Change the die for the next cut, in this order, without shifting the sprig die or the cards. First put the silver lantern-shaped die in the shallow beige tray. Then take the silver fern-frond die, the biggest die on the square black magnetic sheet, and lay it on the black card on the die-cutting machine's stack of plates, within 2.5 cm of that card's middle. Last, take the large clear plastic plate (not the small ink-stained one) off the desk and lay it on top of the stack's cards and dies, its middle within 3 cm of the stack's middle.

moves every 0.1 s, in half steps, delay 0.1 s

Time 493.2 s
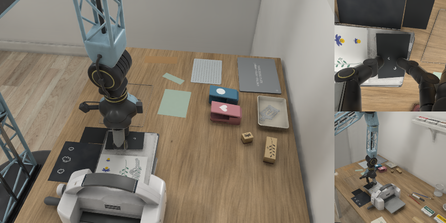C544 R467678406500600509504491600026t500474676i530621660m500524678r470625657e458494392

hold
R502500500t500499500
R506500499500502500500
R510502497500504500500
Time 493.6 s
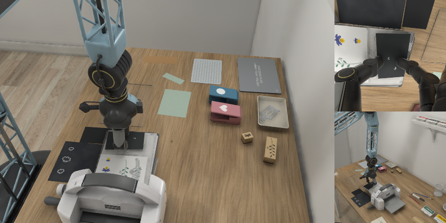C544 R468678406500600509504491600026t500474676i530621660m500524678r470625657e458494392

R512502498500504500500
R516500498500506500500
R518500499500506500500
R518502499500506500500
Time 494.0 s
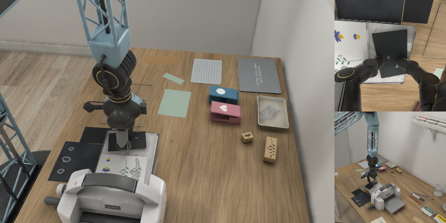C544 R471678406501600509508491599026t500474676i530621660m500524678r470625657e458494392

R517502496500506500500
R517500496500506500500
R514500498500506500500
R508500499
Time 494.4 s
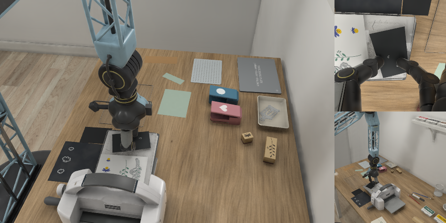C544 R474678405501600509512491599026t500474676i530621660m500524678r470625657e459494393

hold
hold
hold
R498494502498496500500t500497500m500502500
R496490501498492500500
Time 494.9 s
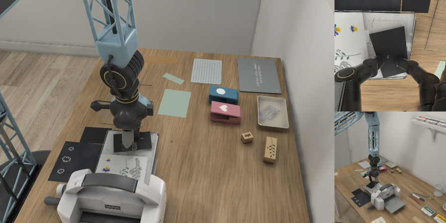C544 R475678405501600509513491599026t500474676i530621660m500524678r470625657e459495393

R493492503496488499500t500495500m500505500
R490498503494486499500t500499500m500502500
R489502505494484501500t500497500m500504500
R489502505492484501500t500499500m500501500
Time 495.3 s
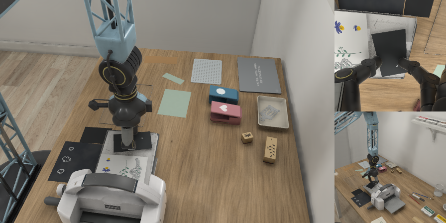C544 R474676405501600506505494600034t500470676i530621660m500527678r470625657e459493398

R489500505492484501500t500495500m500505500
R489500505494484499500t500499500m500501500
R492504503494486499500t500496500m500504500
R492506501494488501500t500495500m500505500
